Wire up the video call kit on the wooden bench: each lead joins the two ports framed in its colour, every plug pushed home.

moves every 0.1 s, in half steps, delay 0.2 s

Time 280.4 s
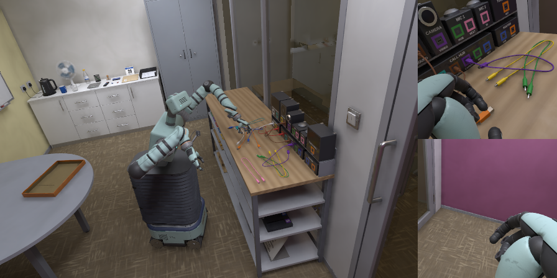C530 R466693518552585498497500400037t512505595i513573596m505537562e382689521 L531726646490588454402500521015t514480590i514441592m505463562e476659733

B487438500
B488441500
B488446500
B489452500
B491460500
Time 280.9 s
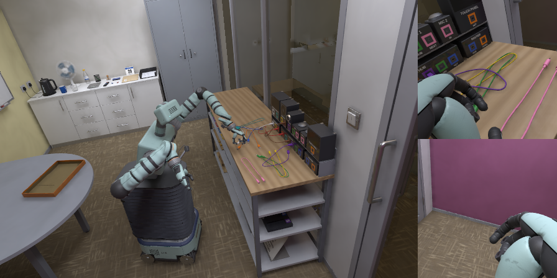C530 R454694484552585499497500400037t512505595i513573596m505537562e370689488 L519726613490588454402500521015t514480590i514441592m505463562e464660700

B494470500
B496481500
B498491500
L500498508
hold
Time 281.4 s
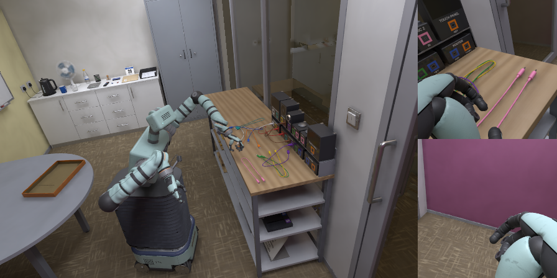C530 R448694468552585499498500400037t512505595i513573596m505537562e364688469 L513726596490588454402500521015t514480590i514441592m505463562e457660681

hold
hold
hold
L505494503498500498500
L524482510490498492500
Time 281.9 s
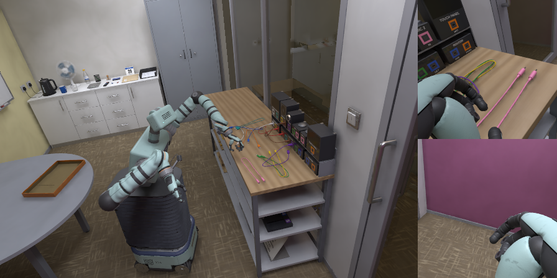C530 R448693468552585499497500400037t512505595i513573596m505537562e363689468 L513726596490588454402500521015t514480590i514441592m505463562e457660680

L548466517481496483500e500506508
L568446526473496475500e496504513
L576432538468500469500e496508521
L574426557465508468500
L559434574470516473500e493516530
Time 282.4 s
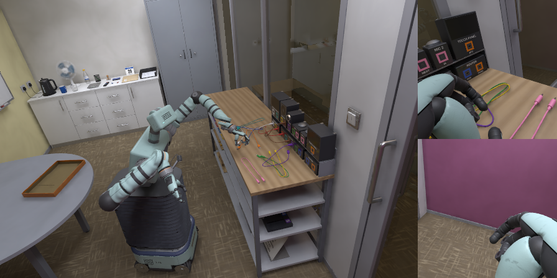C530 R449693468552585499497500400037t512505595i513573596m505537562e363689468 L526717600504580440403518517015t514480590i514441592m505463562e456660683

L540450592480524479500e491516530
L514476607494530491500e490520534
L492506620507530505500e490520534
L476530629517526517500e491516528
L466542633527520525500e490514524
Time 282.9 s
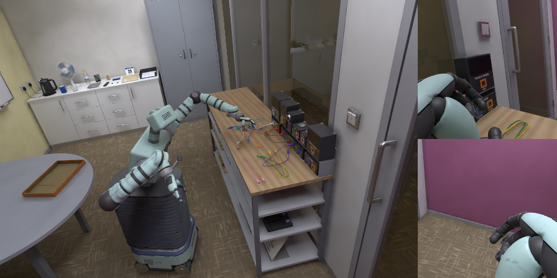C530 R449693468552585499497500400037t512505595i513573596m505537562e363689468 L537705624502568427413537532015t514480590i514441592m505463562e453663692

L462546623532514531500e492514520
L465540606530508529500e494510513
L472528579523504522500e501508506
L482514544513502514500
hold
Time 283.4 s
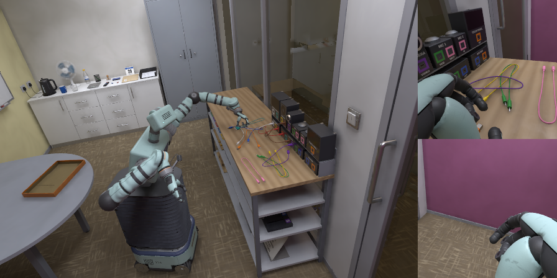C530 R448693468552585499497500400037t512505595i513573596m505537562e363689468 L528717657475580446413506549015t514480590i514441592m505463562e449667700

L498498500502500502500
hold
hold
L496496499
hold
L498524498
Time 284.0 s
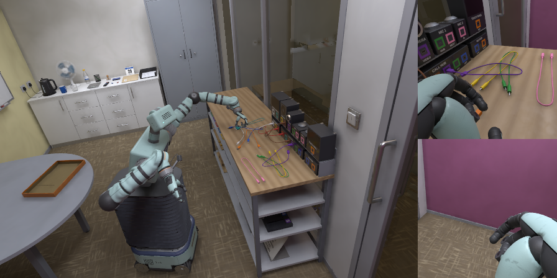C530 R448693468552585499497500400037t512505595i513573596m505537562e363689468 L527718661471581450413500550015t514480590i514441592m505463562e449667700

L498568498
L498596500
L496602501
L496574499
L496528499
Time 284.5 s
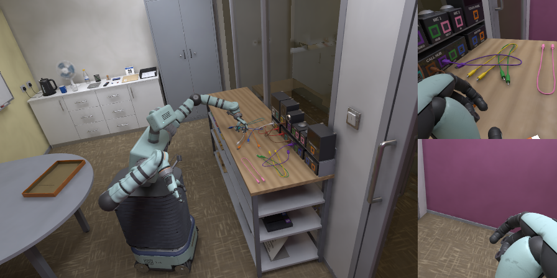C530 R448693468552585499497500400037t512505595i513573596m505537562e363689468 L527732660471581450413500550015t514480590i514441592m505463562e451672701

hold
hold
hold
hold
hold
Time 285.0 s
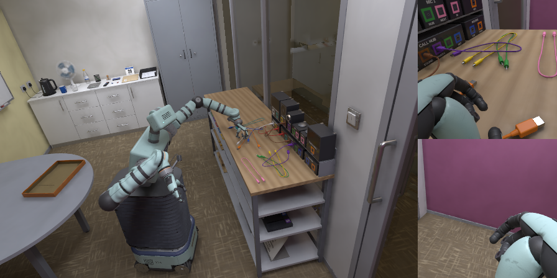C530 R448693468552585499497500400037t512505595i513573596m505537562e363689468 L526741660471581450413500550015t514480590i514441592m505463562e453676701

L500496500
hold
hold
L495498497
L490506490
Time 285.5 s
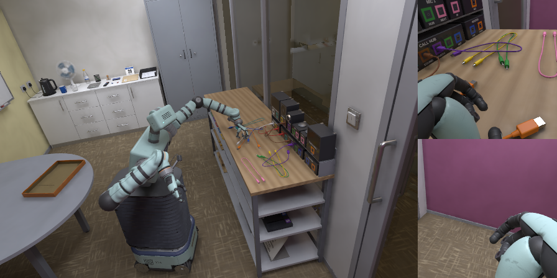C530 R448693468552585499497500400037t512505595i513573596m505537562e363689468 L527741660471581450413500550015t514480590i514441592m505463562e454676701

L484516481500502498500
L480524471
L477528466500502500500
L478528470500504500500
L483526477
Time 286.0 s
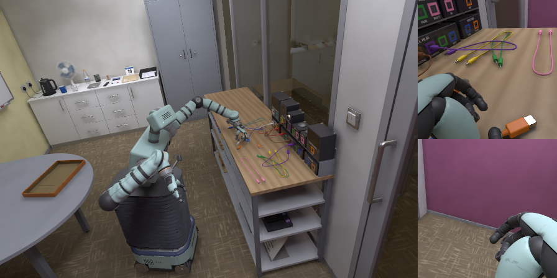C530 R448693468552585499497500400037t512505595i513573596m505537562e363689468 L524745656471582450414500550015t514480590i514441592m505463562e453677701

L490524488
L495520497
L498510500
L498504500
hold
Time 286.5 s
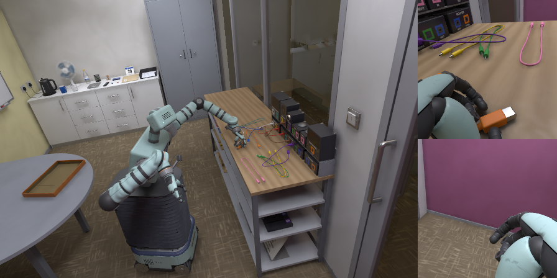C530 R448693468552585499497500400037t512505595i513573596m505537562e363689468 L521753650470582450414500552015t514480590i514441592m505463562e455679701

hold
hold
Lt501495500i501505500
L498500500
L496500501498500500500i500505500
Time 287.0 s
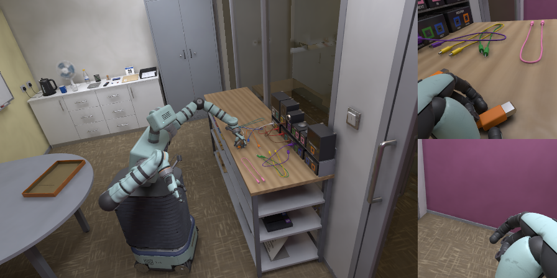C530 R448693468552585499497500400037t512505595i513573596m505537562e363689468 L521754650470582450414500552015t514480590i514441591m505463562e455680701

Li500505500
Li501505500
Lt500498500i501505500
Lt499499500i500505500
Lt500495498i501506497
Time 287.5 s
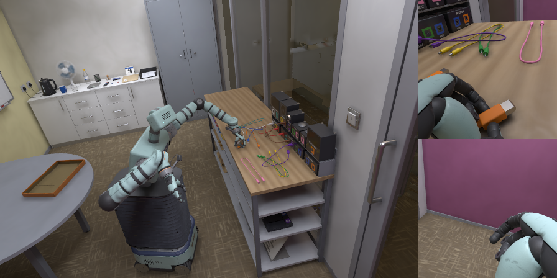C530 R448693468552585499497500400037t512505595i513573596m505537562e363689468 L521754650470581450415501552006t515475590i515449592m506463562e455680701

Lt502482490i504516488m500500498
Lt504472480i506524478m500500497
Lt504470477i507525475
Lt504472480i506524480m500500497
L500490500t503476484i505521485
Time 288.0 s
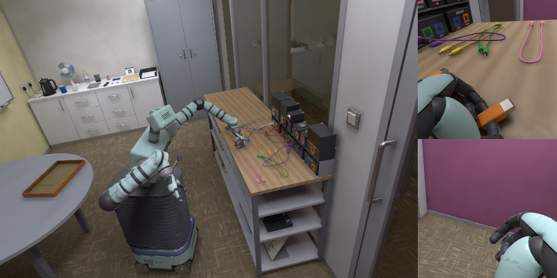C530 R448693468552585499497500400037t512505595i513573596m505537562e363689468 L520754650470581450415501552003t515473590i516452590m506463560e455680701

L500480502502500502500m500500497
L501466508t502479487i504519488
L504454511500500500500t502483490i503516491m500500497
L507450513t502485491i503514492
L507452513i503515491m500500498
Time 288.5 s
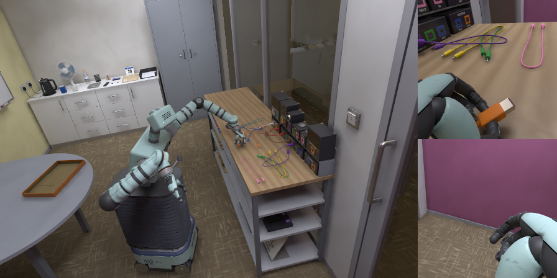C530 R449693468552585499497500400037t512505595i513573596m505537562e363689468 L521749652469581451414499552002t515472590i515451591m506463556e454678701

L502470510
hold
Lm500499499
hold
L498492500
L498472500
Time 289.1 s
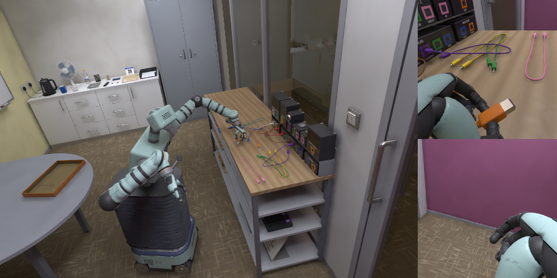C530 R448693468552585499497500400037t512505595i513573596m505537562e363689468 L522742654469581450414499552003t515473590i515451591m506463553e452674701

L498450500
L498430500
L498418500
L498412500
L498412500
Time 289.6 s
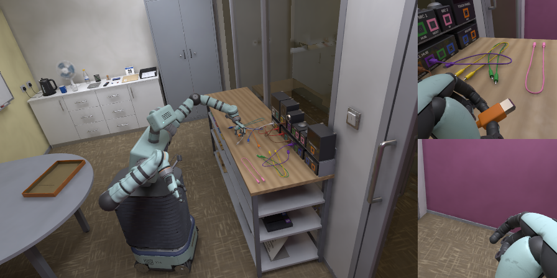C530 R448693468552585499497500400037t512505595i513573596m505537562e363689468 L523732654470581450414500552003t515473590i515451591m506462553e450670701

L498412498
L496416499
L496432501
L498454500e501496496
L498476500e504504499
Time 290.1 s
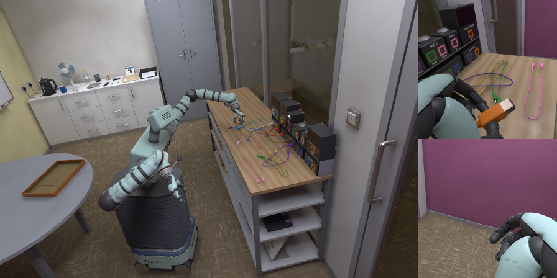C530 R448693468552585499497500400037t512505595i513573596m505537562e363689468 L522707654470581451414500552003t515473590i515451591m506462553e445662700

hold
hold
L498496500
hold
B504497500
B512492500
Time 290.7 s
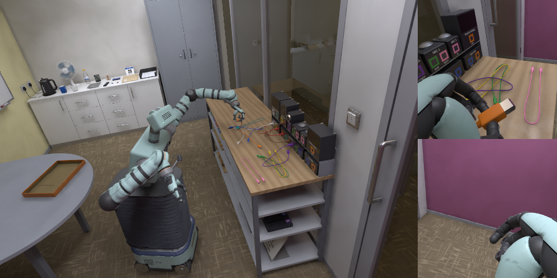C530 R449693468552585499497500400037t512505595i513573596m505537562e363689468 L523703654470581450414499552003t515473590i515451591m506462553e445661700

B521486501
B529481501
B536477501
B542473501
B547469501
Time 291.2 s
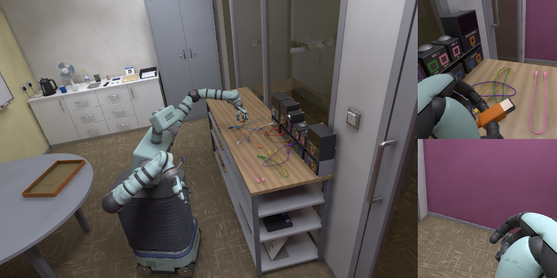C530 R454693464552585498498500400037t512505595i513573596m505537562e372688461 L528703649470581450414500552003t515473590i515451591m506462553e453661693

B550466502
B553464502
B555464501
B556464501
B554464502
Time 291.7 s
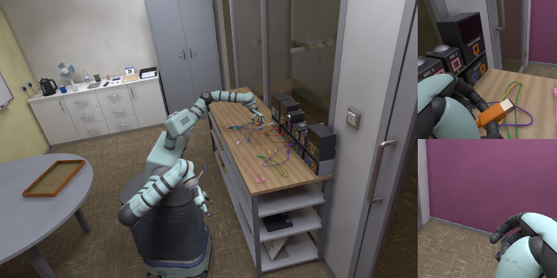C530 R481693442552585499498500400037t512505595i513573596m505537562e396689441 L554703628470581450414499551003t515473590i515451591m506462553e476661673

B551466502
B547469501
B542472501
B536476501
B529481501
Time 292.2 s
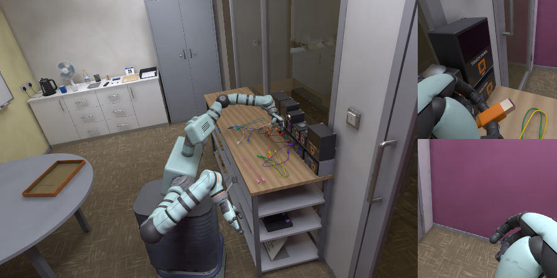C530 R509694419552585499499500400037t512505595i513573596m505537562e423689418 L580703606470581450414499551003t515473590i515451591m506462553e501661651

B521487501
B512492500
hold
hold
hold
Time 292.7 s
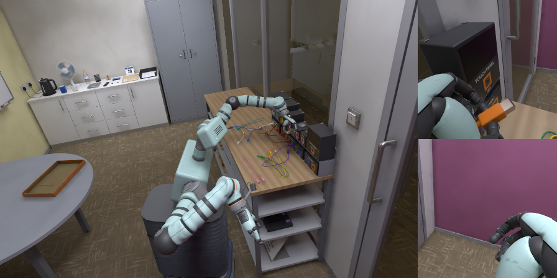C530 R522694408552585500499500400037t512505595i513573596m505537562e436689407 L594703595470581450414499550003t515473590i515451591m506462553e514661641

hold
hold
hold
hold
hold
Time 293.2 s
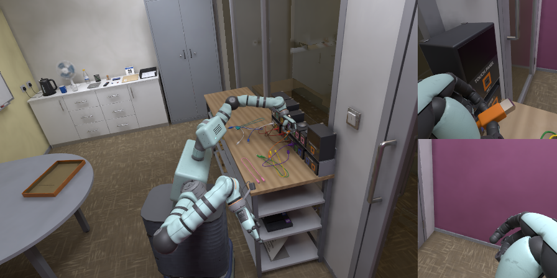C530 R522693409552585499499500400037t512505595i513573596m505537562e437689407 L593703595470581450414499550003t515473590i515451591m506462553e515661640

hold
hold
L497498493489488498500
L495498483477476496500
L494496477468470492500
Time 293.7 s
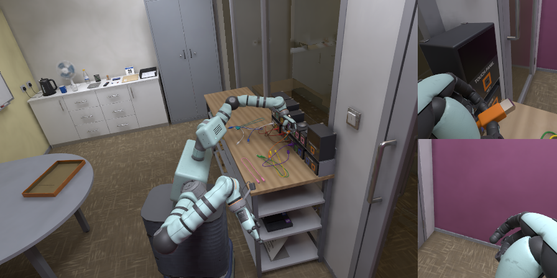C530 R522693409552585499499500400037t512505595i513573596m505537562e437689407 L593703595470581450414499550003t515473590i515451591m506462553e514661640

L493496473463464489500
L492500471462462491500t503481489i504517489
L490500469462462493500t503478486i504520486
L488498470464460503500t503481489i504517489
L486498470468460512500t503478486i504520486
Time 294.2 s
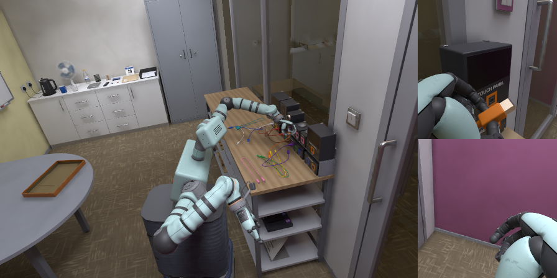C530 R522693409552585499499500400037t512505595i513573596m505537562e437689407 L593703588494563423404517521003t515473590i515451591m506462553e505666650

L485496466471458520500t503482489i504517489m500500499
L483496465478454524500t502484491i503514492e500504502
L482494461489452527500t502483489i503516490e511494492
L480498461500454531500t502480487i504518488e524480477
L482496461508454529500t503477484i505521484m500500501e537468460
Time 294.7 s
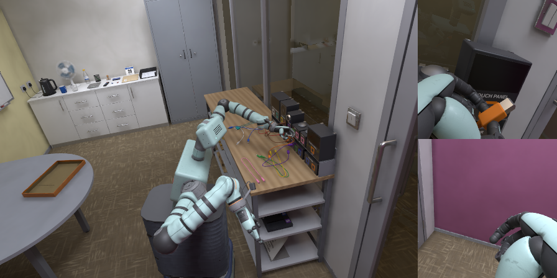C530 R522693409552585499499500400037t512505595i513573596m505537562e437689407 L591702578523541412403505477003t516473590i515452591m506462552e501671655

L483498463517454527500t504474481i506523481e546458444
L485496464523454524500t504472478i506525478e554456431
L485494466526454519500t504470475i507526476e553450417
L486494470528456517500e548444399
L489494472528454517500t505471474e545450392
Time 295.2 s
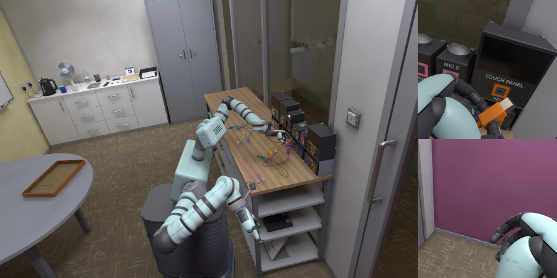C530 R522693409552585499499500400037t512505595i513573596m505537562e437689407 L587703567546558432424486437003t516472590i515452591m506462553e510662644

L491494473526450518500e539456385
L492496477519448517500
L492494481515446515500
L493494483511446516500t502472477i507526478
L495498483509444517500t501473477
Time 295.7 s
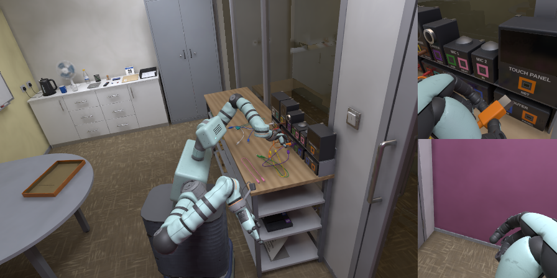C530 R522693409552585499499500400037t512505595i513573596m505537562e437688407 L584703561555578472461494408002t518471590i515451591m506462553e521649616

L499508486507446515500t501472476i507527476
L517540491504458511500
L536572499501474508500
L546586508501486504500
L547588511
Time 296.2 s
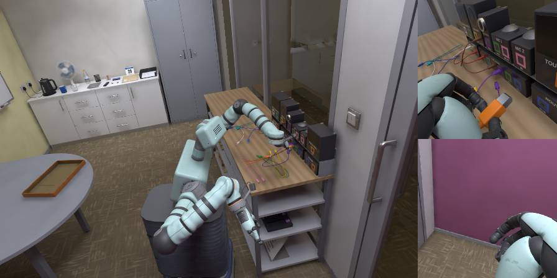C530 R522693408552585499499500400037t512505595i513573596m505537562e437688407 L584708557548587504510500400002t519471590i515451591m506462553e526650590

L547588513
L547584511
L545580512
L545572512
L545556512
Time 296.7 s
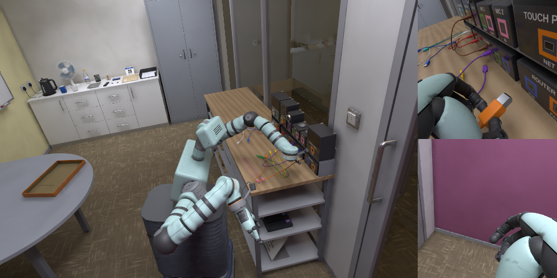C530 R522693409552585499499500400037t512505595i513573596m505537562e437688407 L598733559546589508517501401002t519471590i515451591m506462553e538668584

L541540511
L530522509
L520508506
L511500506t500473477i507526477
Lt499476481i506524481m500500499
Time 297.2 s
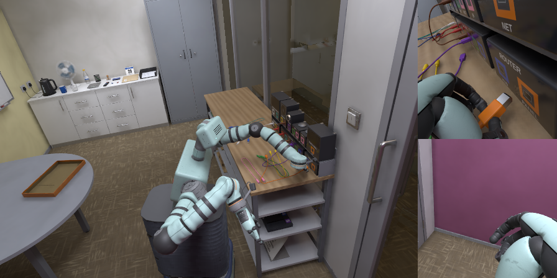C530 R522693409552585499499500400037t512505595i513573596m505537562e436688407 L609748561546589508516501401002t519471590i515451591m506462553e542682580

Lt498479485i505521485m500500498
Lt497482488i504518488
Lt497486491i503515491m500499499
hold
hold
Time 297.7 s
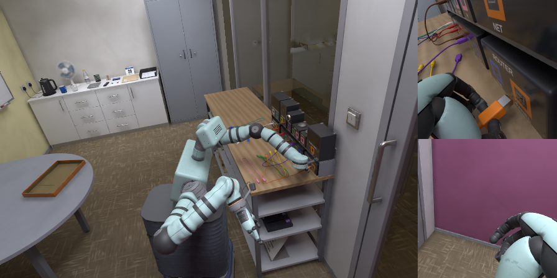C530 R522693409552585499499500400037t512505595i513573596m505537562e436688407 L611748561546588508516500401003t517472590i515451591m506462551e543683580

L497496505m500501501
hold
hold
hold
hold
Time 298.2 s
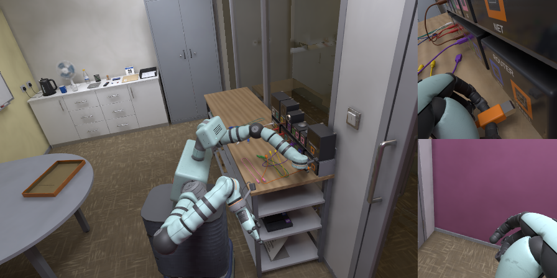C530 R522693409552585499499500400037t512505595i513573596m505537562e437688407 L611748562546588508516500401003t513473590i516451592m506462552e543683580

L505500503499490494500
L511502504500480488500
L511502504500484490500t503483490i503516489m500500501
L507498505t504480487i504519486
L507496505
L505496505t503484491i503515491m500499499
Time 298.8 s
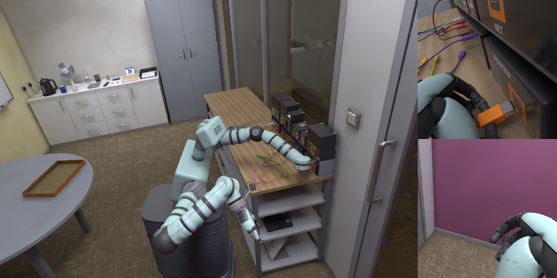C530 R522693409552585499499500400037t512505595i513573596m505537562e437688407 L613749562550586512526499403003t513473590i516451592m506462552e543686577

L501498504i503514491
Lt504481489i504517489m499500500
Lt504478486i504520485m500500501
Lt505476483i505522482
Lt506474481i506523480
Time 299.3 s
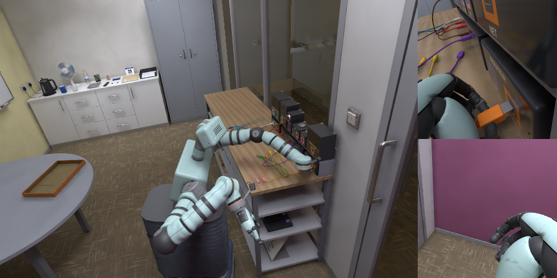C530 R522693409552585499499500400037t512505595i513573596m505537562e437688407 L615749562551585512526499403004t513473590i515451591m505462552e543688576

L500494502t505476483i505522482
L500490502t504479486i504520486
L499488504t504481488i504518488
L499488504t504483490i503516490
Lt504484490
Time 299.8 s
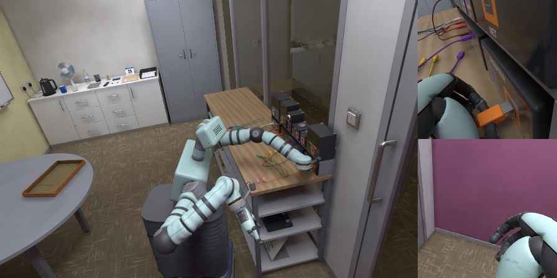C530 R522693409552585499499500400037t512505595i513573596m505537562e437688407 L615748562551585512526499403003t513472590i515451591m506462553e543687576

Lt504485491i503515491
Lt504485492i503514491
Lt504486492
Li503513492
hold
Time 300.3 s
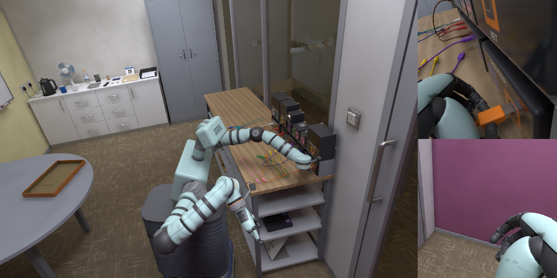C530 R522693409552585499499500400037t512505595i513573596m505537562e437688407 L615747562550585512526499403004t513473590i515451592m506462553e543687576

L500494502500500498500t504484491i504515490
L503494504501502496500t505479487i505520486
L507496505503504493500t505478486i505520485
L513494506502506491500t505476485i505522484
L517492505500506492500
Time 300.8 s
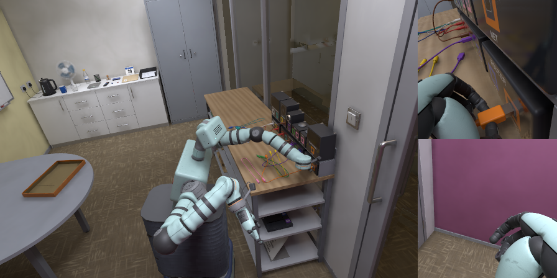C530 R522693409552585499499500400037t512505595i513573596m505537562e437688407 L615747562551585512525499403004t514473590i515451592m506462553e543687577

L520492506t505477486i506523483
L516494507
L518494507502502498500
L522496506
hold
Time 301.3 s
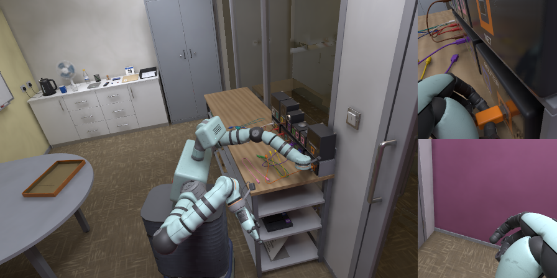C530 R521693409552585499499500400037t512505595i513573596m505537562e437688407 L617747562555583511522498403003t512472590i515450593m506462553e543687577

hold
hold
Rt500496505i500506507 L509496504t503488494i503514492
Rt501492509i500508510 L507496503t500501500i500501500
Ri500506507 L503496504i500499500
L496494503t500502500i500499500
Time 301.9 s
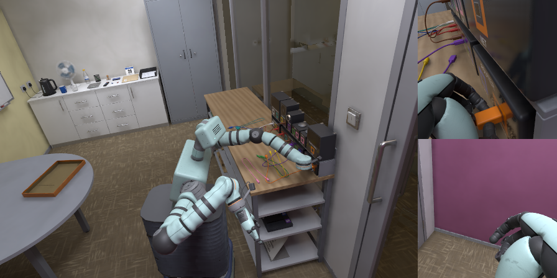C530 R521693409552585499499500400039t512504597i513575598m505537562e437688407 L618747563556582511522498402003t511471589i515450593m506461553e543689576

Rt500499501 L486482501t501502500i500499500
L475466499t501503500i500498499
L463452497t501508501i499491498m500501503
L450448495t501506501i499492498m500502506
L437446492t502503501i500496499m500502506
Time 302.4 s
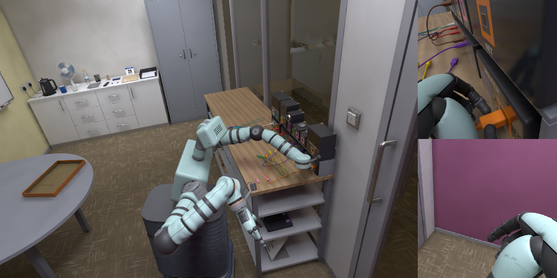C530 R522694409552585499499500400049t513497605i513582605m505537562e437688407 L617745562556582511521499402007t511474589i515447594m506462553e543683578

L429446491m500501506
L422444496i500501500e478444523
L420444507500502502500t501500500
L424448531499504504500
L431450556499506504500m500500501
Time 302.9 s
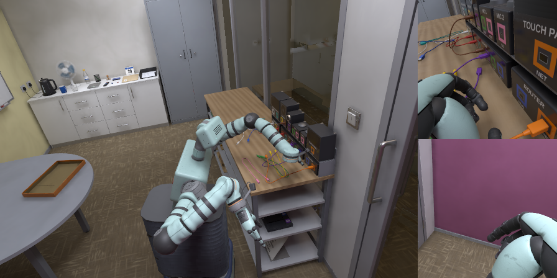C530 R522693409552585500499500400050t513497605i513582605m505537562e437689407 L599729560557581511521499402015t513480591i514441592m506464561e537666584

L441458574500508502500
L451464583500510502500
L458466587501512504500e466488602
R501498504500498500500 L460468589501510504500e466506612
R513510516498486502500 L460470591500510502500e460516611
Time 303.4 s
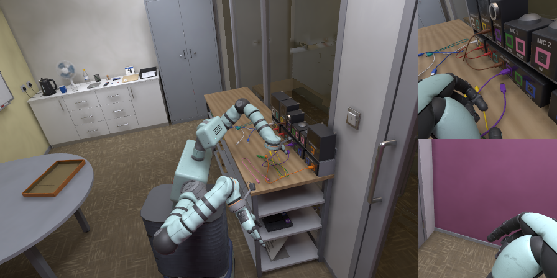C530 R522693409552585500499500400050t513497605i513582605m505537562e437689407 L582717574557582506513498401015t514480591i514441592m506464562e526651605

R525524526497472507500 L460470591502512502500e449518607
R535534536493460507500 L460468591502512502500e442528605
R545542542493452507500 L460468589501510504500e438542603
R549546546493450507500 L460470591501510504500e435558598
R550548548493450507500 L460470591502510502500e432570592
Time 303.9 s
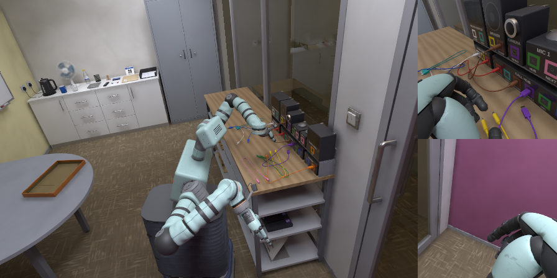C530 R527699414548587507518498402050t513497605i513582605m505537562e438690407 L571709598555583500501499400015t514480591i514441592m506464562e512655637

R552550549497450505500 L460470589502512502500e428578581
R554550551502452502500 L460470589500512502500e425582567
R554552551508454499500 L460470589500510502500e429582554
R554552549510458498500 L460468591502510502500e422570539
R552552549510460498500 L458468591502510502500e418554528
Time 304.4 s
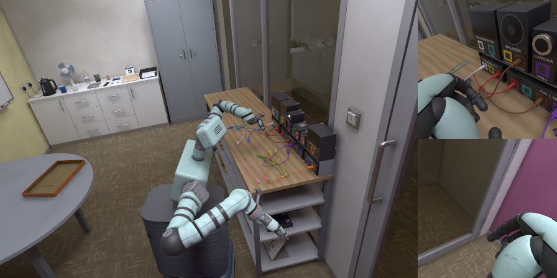C530 R542714427535591523561497421050t513497605i513582605m505537562e444689405 L560702622553584493490498401015t514480591i514441592m506464562e492675661

R554554549510462498500 L458470587502510502500e419540515
R554552549509464496500 L468474567502508502500e438524508
R554552549511468494500 L478482547502504502500e458512504
R554554547511470492500 L488490525502502500500
R552552547511472492500
